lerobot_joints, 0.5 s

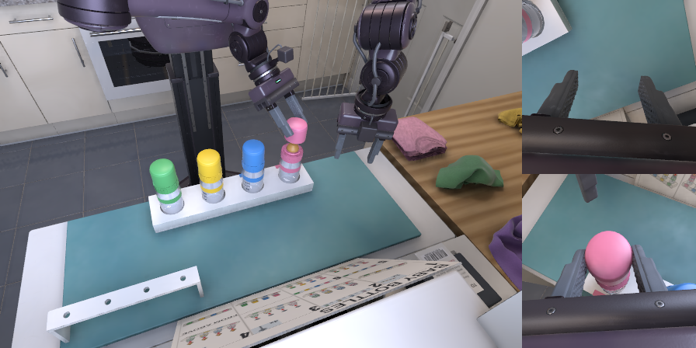R joints 99 -4 -103 114 -71 -42 -5, 398 150 216, 61 35 -71, 50 -86 0, 46. L joints 117 44 -129 99 -68 16 112, 500 256 184, 0 0 -100, 50 87 0, 64. Torso joints 773. Base. Camera 905 -138 670, -63 26 -73, 35 94 3
{"right_j1.pos": 99.3, "right_j2.pos": -3.6, "right_j3.pos": -102.7, "right_j4.pos": 113.7, "right_j5.pos": -71.1, "right_j6.pos": -41.7, "right_j7.pos": -4.7, "right_grip.pos": 42, "left_j1.pos": 117.2, "left_j2.pos": 43.5, "left_j3.pos": -129.1, "left_j4.pos": 99.4, "left_j5.pos": -67.5, "left_j6.pos": 15.9, "left_j7.pos": 112.3, "left_grip.pos": 58, "t1.pos": 772.6, "forward.pos": 0.0, "left.pos": 0.0, "turn_left.pos": 0.0}

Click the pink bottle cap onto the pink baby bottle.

{"right_j1.pos": 98.1, "right_j2.pos": -4.0, "right_j3.pos": -104.4, "right_j4.pos": 113.1, "right_j5.pos": -69.7, "right_j6.pos": -43.3, "right_j7.pos": -5.2, "right_grip.pos": 33, "left_j1.pos": 117.2, "left_j2.pos": 43.5, "left_j3.pos": -129.1, "left_j4.pos": 99.4, "left_j5.pos": -67.5, "left_j6.pos": 15.9, "left_j7.pos": 112.3, "left_grip.pos": 58, "t1.pos": 772.6, "forward.pos": 0.0, "left.pos": 0.0, "turn_left.pos": 0.0}
